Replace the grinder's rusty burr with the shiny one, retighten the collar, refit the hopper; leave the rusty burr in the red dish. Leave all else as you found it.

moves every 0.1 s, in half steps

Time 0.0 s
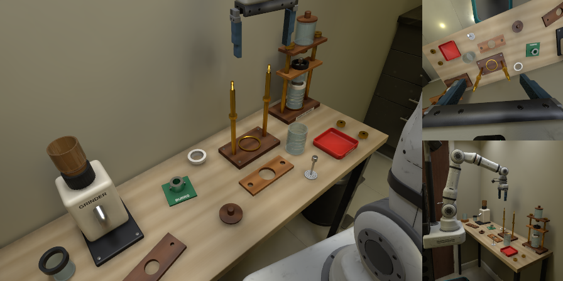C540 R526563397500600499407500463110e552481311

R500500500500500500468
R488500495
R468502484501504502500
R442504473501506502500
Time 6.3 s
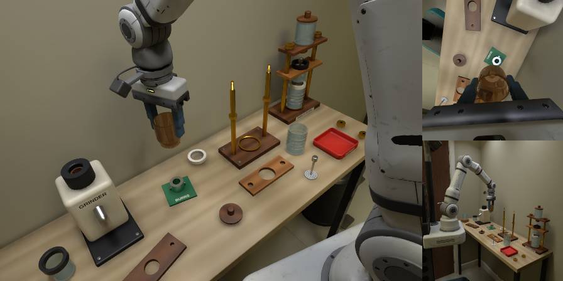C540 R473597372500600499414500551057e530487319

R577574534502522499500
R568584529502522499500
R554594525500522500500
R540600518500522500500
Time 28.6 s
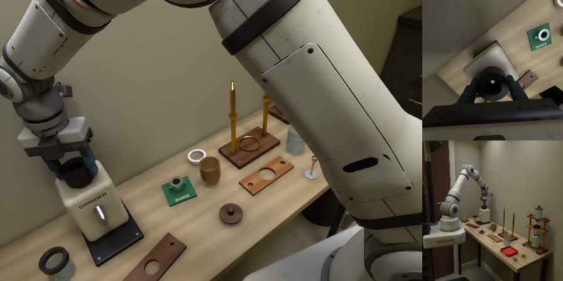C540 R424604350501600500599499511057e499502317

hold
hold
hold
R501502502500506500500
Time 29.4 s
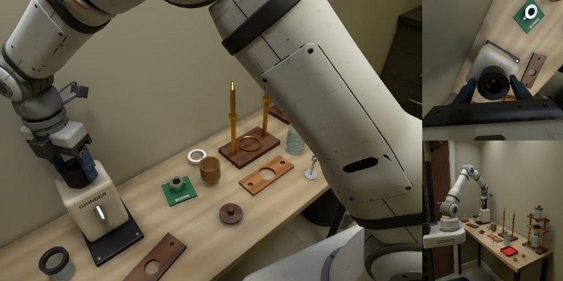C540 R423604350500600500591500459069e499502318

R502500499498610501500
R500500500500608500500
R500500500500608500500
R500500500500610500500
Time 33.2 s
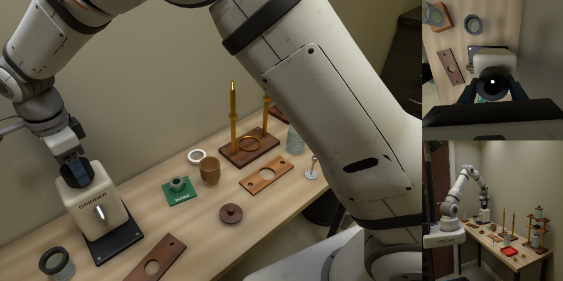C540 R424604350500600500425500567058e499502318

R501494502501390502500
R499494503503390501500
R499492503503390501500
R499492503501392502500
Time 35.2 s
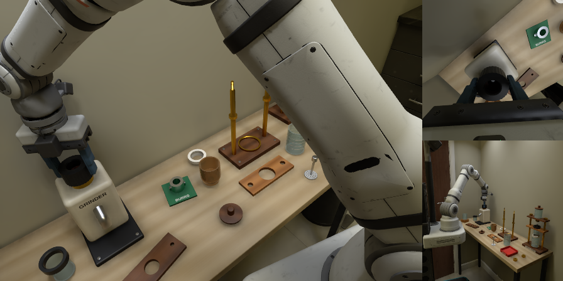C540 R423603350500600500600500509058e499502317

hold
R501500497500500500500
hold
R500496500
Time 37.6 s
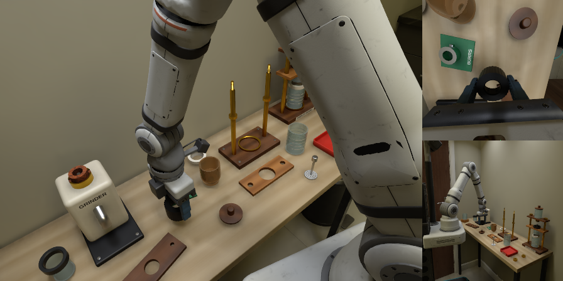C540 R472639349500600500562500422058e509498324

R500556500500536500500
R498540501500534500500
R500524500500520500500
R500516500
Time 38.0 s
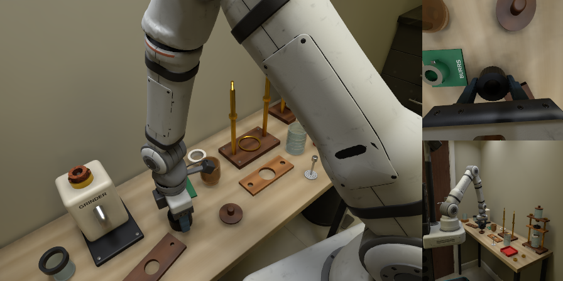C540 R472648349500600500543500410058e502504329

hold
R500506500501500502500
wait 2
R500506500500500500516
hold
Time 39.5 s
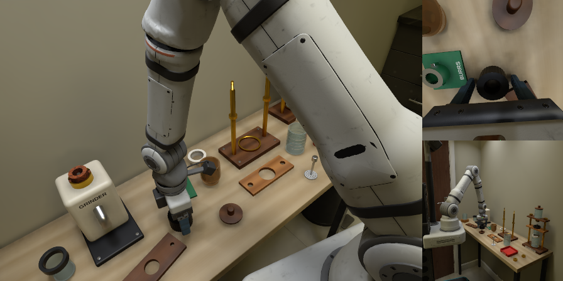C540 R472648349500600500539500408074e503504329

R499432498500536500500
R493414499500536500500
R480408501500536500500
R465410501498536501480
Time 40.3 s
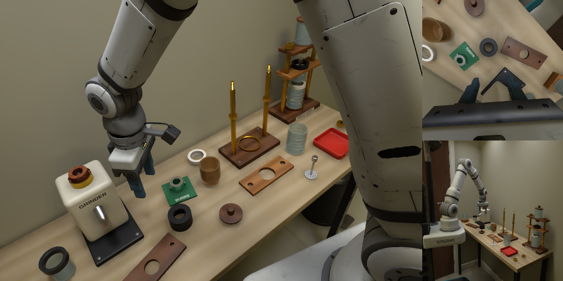C540 R456612349500600500481500402054e516491316

R421442503500536500500
R418446500498536501500
R412452503498536501500
R412460503500536500500
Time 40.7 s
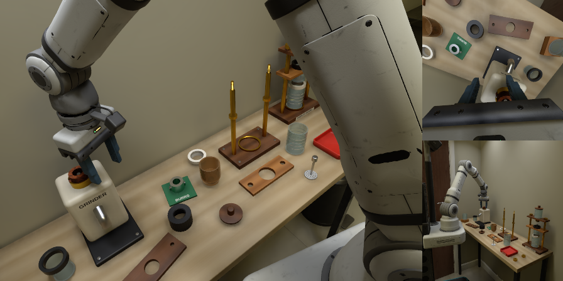C540 R438601350500600500455500411054e511494315

R419470504500536500500
R432482502501536502500
R452504501499536503500
R471522501498536501500
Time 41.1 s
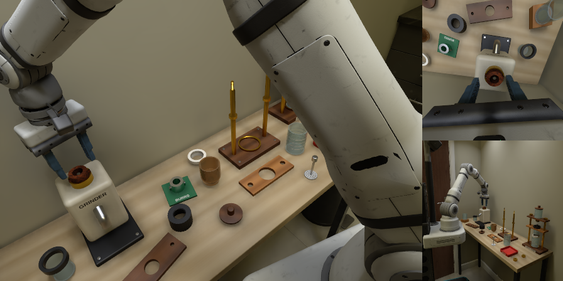C540 R425599350500600500433500426054e502499316

R487530500500536500500
R496528500500534500500
R502518499500520500500
hold
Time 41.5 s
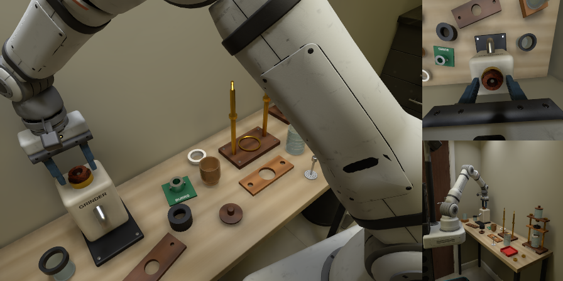C540 R424604350501600500420500441054e499502318

R500498500501500502500
R500498500501500502460
R500500500500500500460
R500500500500500500460
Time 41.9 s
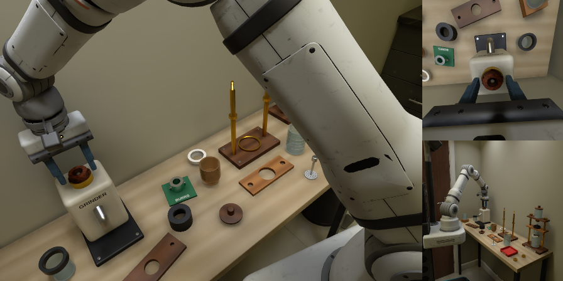C540 R424604350500600500419500441053e499502317

R500500500500500500460
R500498500500500500460
R500498500500500500463
hold
hold
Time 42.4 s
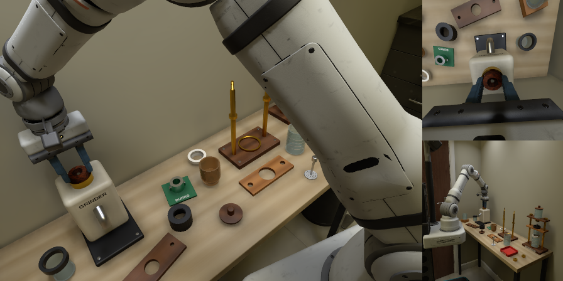C540 R424604350500600500419500441036e499502317

R500476500
R502452499
R509436500
R521436503
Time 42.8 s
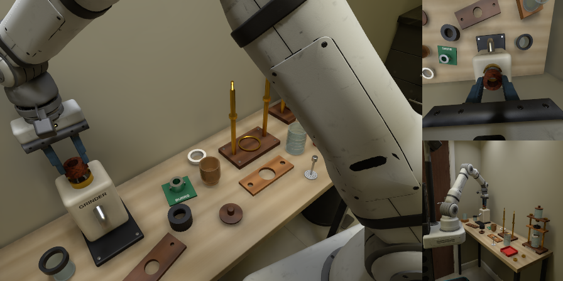C540 R424596350500600500419500441036e502499316

R551452509
R582474513
R603490519
R608500521500502500500
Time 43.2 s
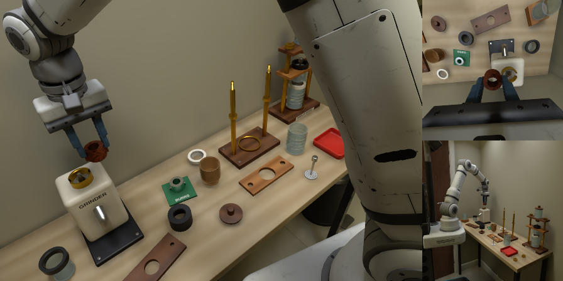C540 R440589353499600500419500441036e515491314

R612506524
R611510526499502498500
R609514527
R607516528501502497500
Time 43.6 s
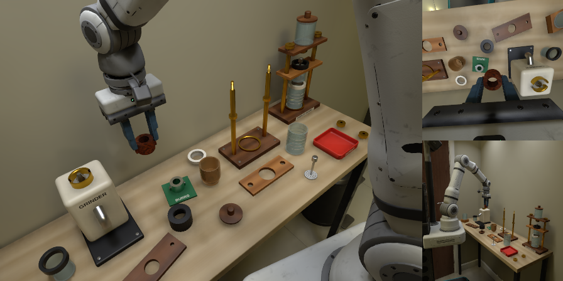C540 R464591358499600499419499442036e529485312

R610516529502502499500
R609518532502502499500
R607520532
R605520533499502498500
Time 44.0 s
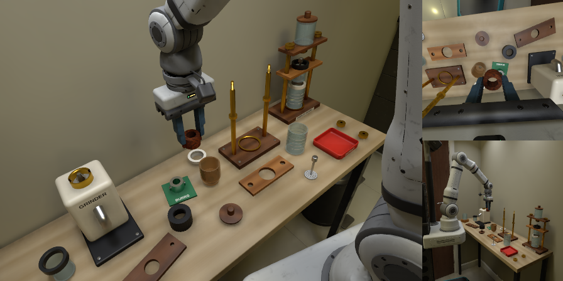C540 R487595365499600500418499443036e540482311

R606522535499504498500
R605522538
R603524539502502499500
R604526541
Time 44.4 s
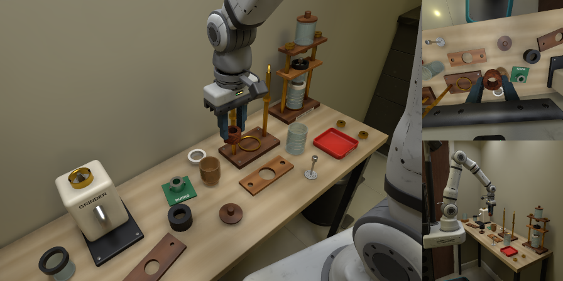C540 R510601372499600500417499445036e546482312

R605526542501502497500
R603526543
R601528544501502497500
R602530546
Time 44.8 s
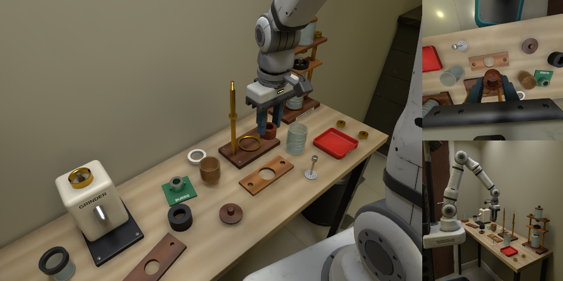C540 R532607381500600500416499446036e550483318

R602530546502502499500
R601530547
R600532549499502498500
R599534552499502498500
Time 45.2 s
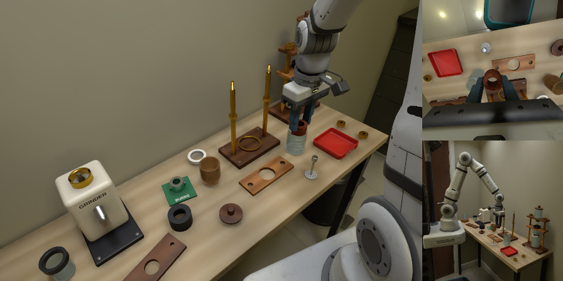C540 R551612389499600500415499447036e556486329

R597538553501502497500
R595540554502502499500
R593542555502502499500
R589546555
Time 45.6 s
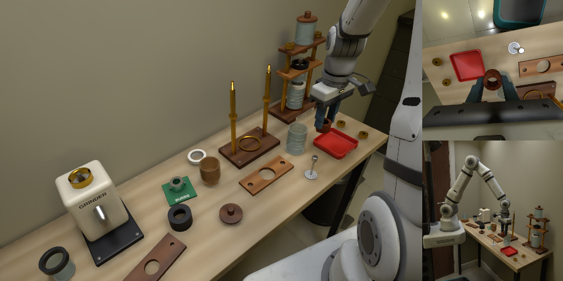C540 R574622402499600500414499448036e565493342

R580550550499502498500
R566550544
R542544531502502499500
R521534516
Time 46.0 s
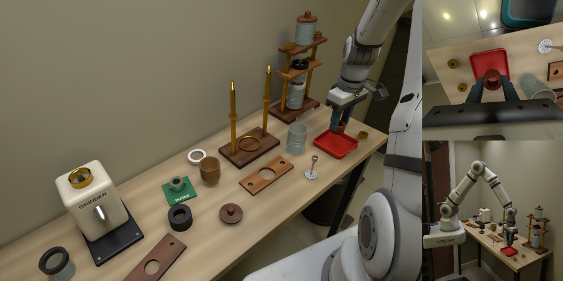C540 R588632411500600500414499449036e574502354

R508518507
R502506504
hold
hold
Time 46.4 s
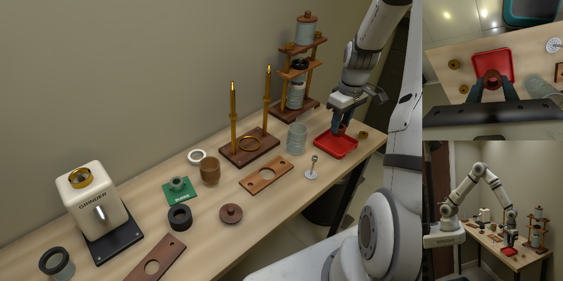C540 R589635412500600500414500449036e574503356

R500516500
R500534500
R500542500
R500542500
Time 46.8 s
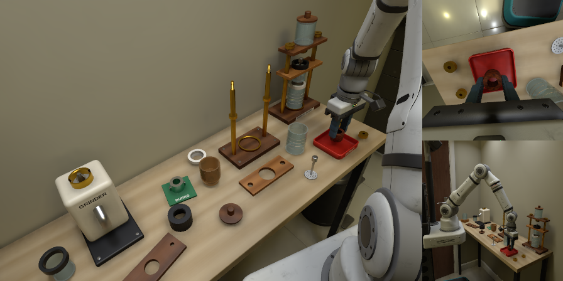C540 R589641412500600500414500449036e575507359

R500530500
R500518500
R499508498
hold
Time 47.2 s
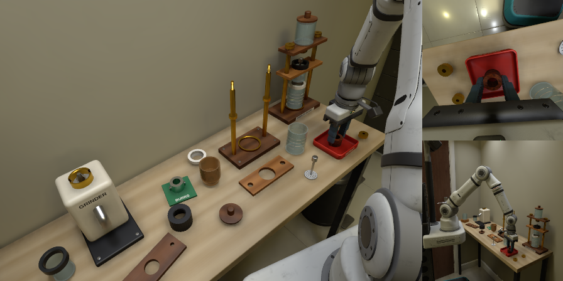C540 R589645412500600501414500449036e576509362

hold
R499506498500500500516
hold
hold
hold
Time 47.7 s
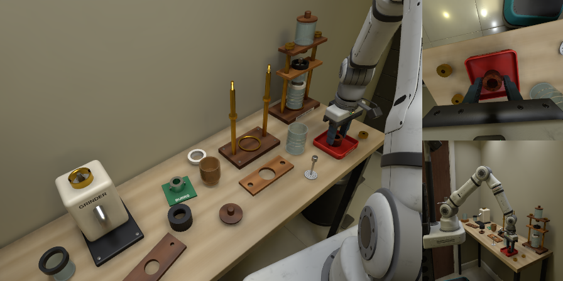C540 R589646412500600500414500449049e576510362

hold
hold
hold
hold
R500476500
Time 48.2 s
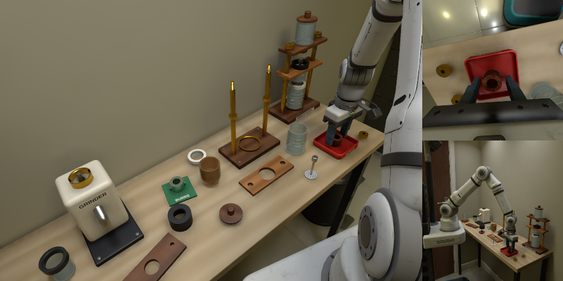C540 R589646411500600500414500449052e576510362

R500450500
R499420498
R497402495498502501504
R493392486
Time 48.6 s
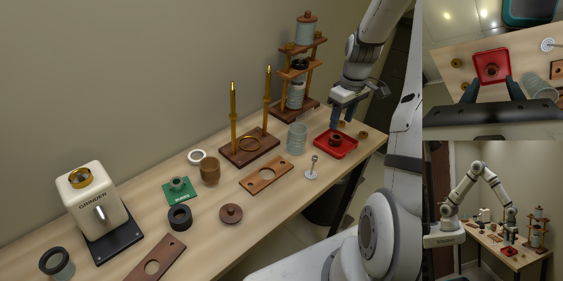C540 R589628411500600500413500450056e574501353

R486394476500502500500
R475400463
R464408453
R451420444498502501500
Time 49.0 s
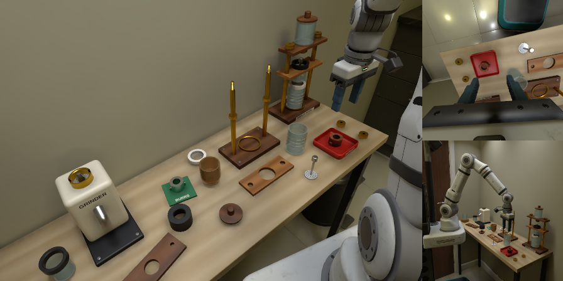C540 R584609404500600501413500451056e568489335

R440432440
R430446438498502501500
R421458438500502500500
R411470441500502500500
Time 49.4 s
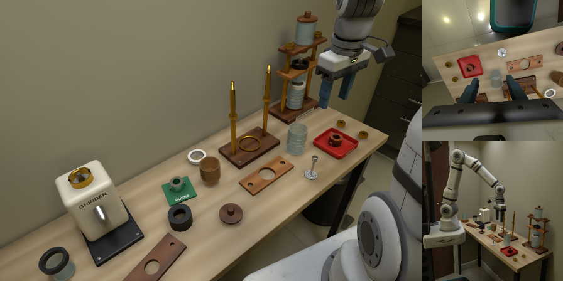C540 R567595389500600501412501452056e560482316

R404478444498502501500
R400486451498502501500
R397494457
R393502463499502503500
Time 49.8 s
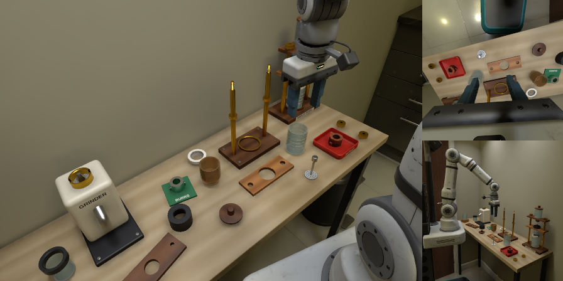C540 R545593378501600500411501453056e556480304

R392508470
R392514475499502503500
R389518478
R388522485498502501500
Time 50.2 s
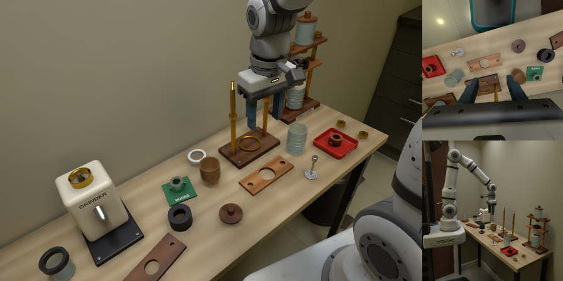C540 R525595373500600500411501455056e552480305

R388526490
R391532495499502503500
R393538499
R394544502501502502500
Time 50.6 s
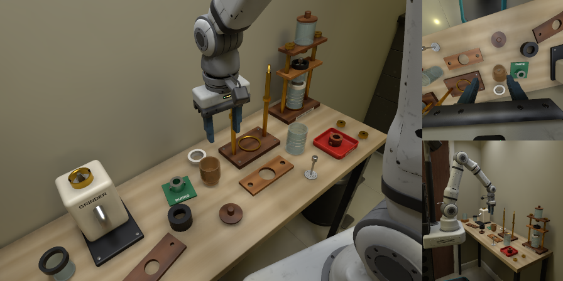C540 R502601372501600500410500456056e542483314

R395550504501504502500
R400558509
R406566512
R416578514498502501500
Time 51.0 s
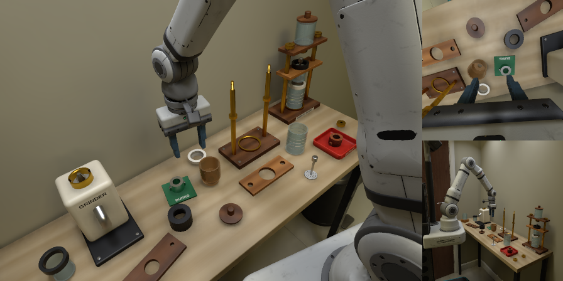C540 R481613373501600500410501457056e527490325

R427586514
R445588511501502502500
R464584509
R480566505
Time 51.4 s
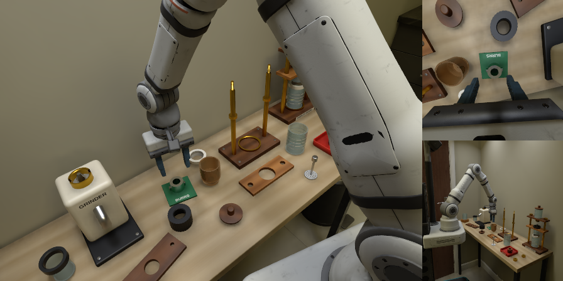C540 R469633375501600500409500459056e512501335

R491546504
R498522501
hold
R500500500
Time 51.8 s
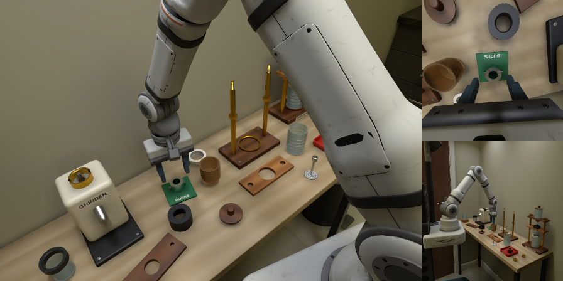C540 R468637376500600500409500459056e509504337

hold
hold
hold
R501516497500502500491
R499532494
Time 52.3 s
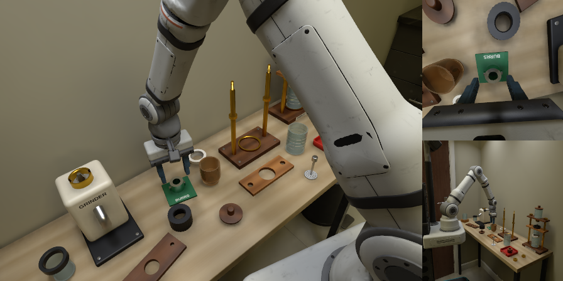C540 R468639375500600500409500459056e508505338

R500536496
R499530498
R500516500
R500506500
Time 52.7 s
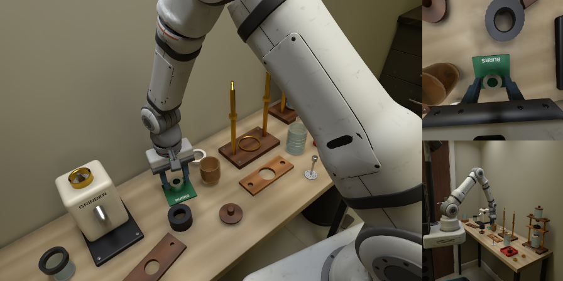C540 R468645375500600500409500459047e506508340

hold
R500500500500500500460
R500498500500500500460
R500498500500500500460
hold
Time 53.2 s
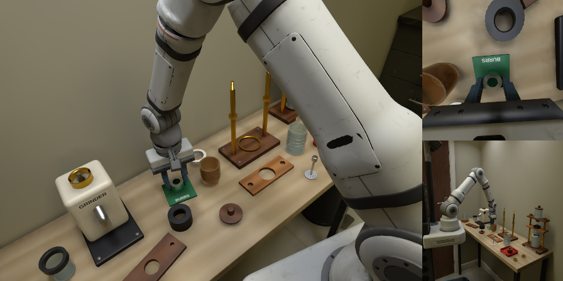C540 R468645375500600500409500459037e506508340

R500500500500500500461
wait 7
R500502500
hold
hold
R500478500500498500500
R497452499
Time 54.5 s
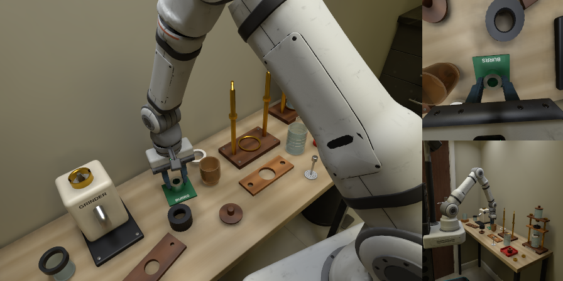C540 R468643375500600500409500459036e506507340

R487422491500496500500
R472406484500494500500
R456402474500492500500
R444408467500490500500
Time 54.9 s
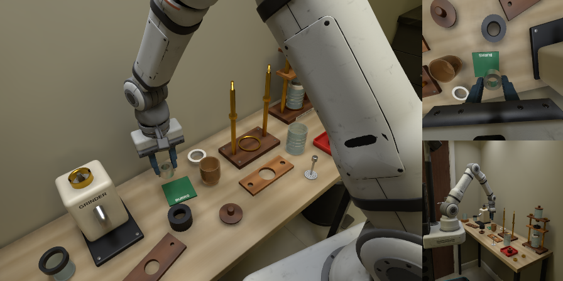C540 R462625372500600500411500455036e512499330

R433414463500490500500
R430420461500492500500
R426424458498492501500
R424428457498490501500
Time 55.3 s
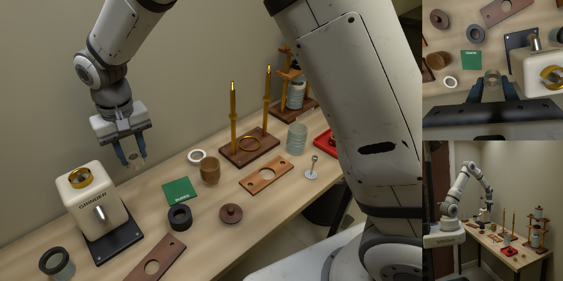C540 R449609365500600500413500450036e512495322

R421434456500490500500
R420440454500490500500
R424456457500492500500
R433476463498494501500
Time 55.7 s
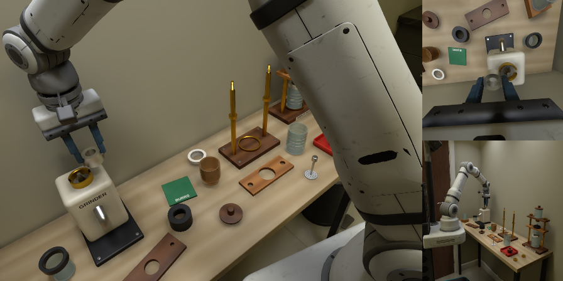C540 R430594354500600500418501443036e506497317

R455500475498496501500
R476516487500496500500
R491514495
hold
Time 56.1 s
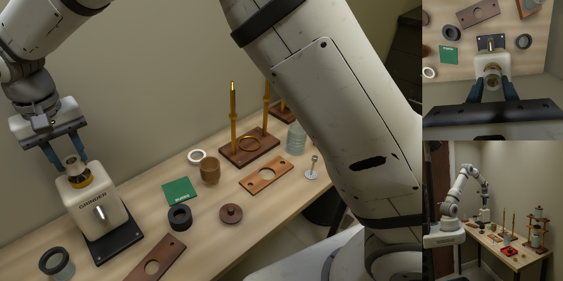C540 R423596350501600500419500441036e501500317

hold
R502498499
hold
hold
R500514500
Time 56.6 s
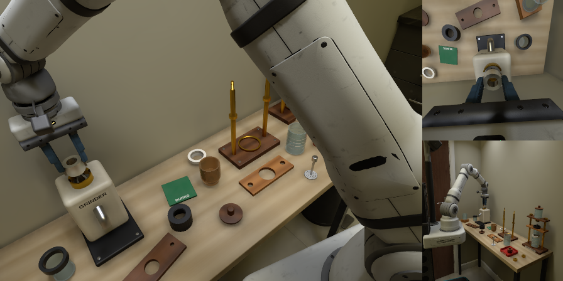C540 R424596350500600500419500441036e501500316

R502530499
R499532498
R499522498
R502518499
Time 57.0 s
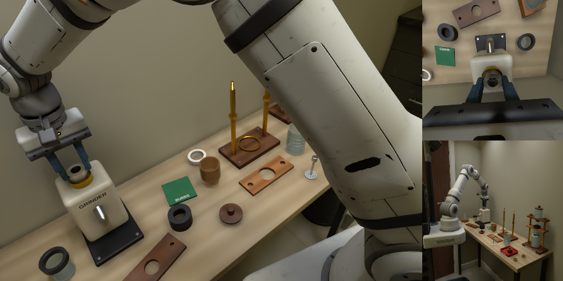C540 R423603350500600500419500441036e499501317

R503516501
R500510500
hold
hold
R500506500501500502516
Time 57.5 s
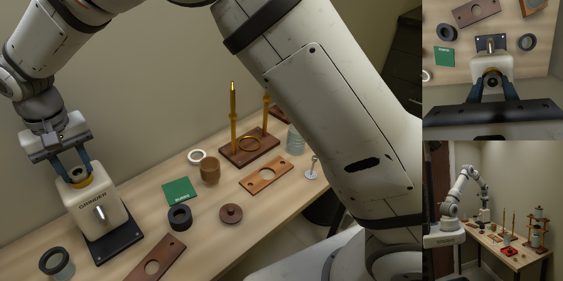C540 R424604350500600500419500441036e499502318

hold
R500506500500500500500
hold
hold
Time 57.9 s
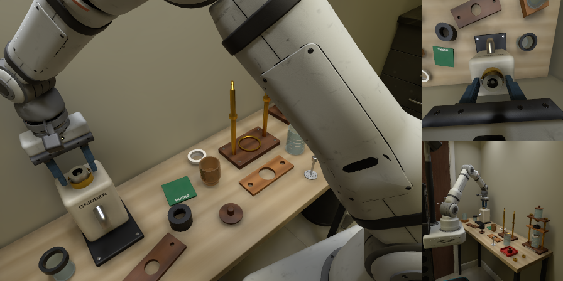C540 R424605350500600500419500441052e499502318

hold
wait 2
R500484500500484500500
R500470500500470500500
R506464499500464500500
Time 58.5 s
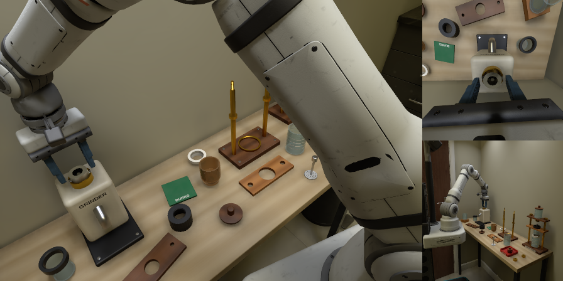C540 R424601350500600500426500432052e500501317

R515472499500464500526
R533492499500464500500
R551512500500464500500
R565528497500464500500
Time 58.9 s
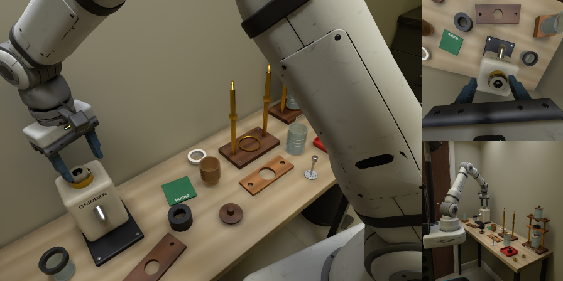C540 R430599350500600500448500415069e505497316

R574538497500464500500
R577544498500464500500
R575546499502464499500
R571550499502464499500
